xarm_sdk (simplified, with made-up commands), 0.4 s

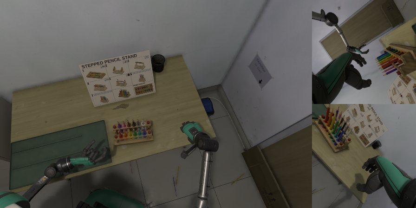R 614 -273 949, 10 -7 -99, 62 78 1, 52, tips 15 13 124, 21 80 125, 4 81 126, -13 80 122, -27 82 109. L 401 117 963, 99 -11 -11, 11 99 -1, 52, tips 15 -13 125, 24 -80 126, 7 -80 125, -10 -40 66, -22 -39 60. Base. Camera 271 -228 1937, 41 16 -90, 37 -93 1
right.set_servo_cartesian([614.4, -273.3, 949.1, 179.5, 6.9, 141.4])
right.set_gripper_position(463)
right.move_thumb(15.2, 13.1, 124.3)
right.move_index(21.2, 80.1, 125.4)
right.move_middle(4.0, 80.5, 125.6)
right.move_ring(-12.6, 80.4, 121.8)
right.move_little(-27.2, 82.3, 108.8)
left.set_servo_cartesian([401.3, 116.6, 962.8, -173.9, 83.6, 179.5])
left.set_gripper_position(458)
left.move_thumb(14.5, -13.5, 124.6)
left.move_index(24.0, -80.5, 125.6)
left.move_middle(6.7, -79.9, 125.1)
left.move_ring(-10.2, -40.3, 65.8)
left.move_little(-21.6, -39.1, 59.6)
base.move(0.0, 0.0, 0.0)

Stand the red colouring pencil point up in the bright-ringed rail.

finish()
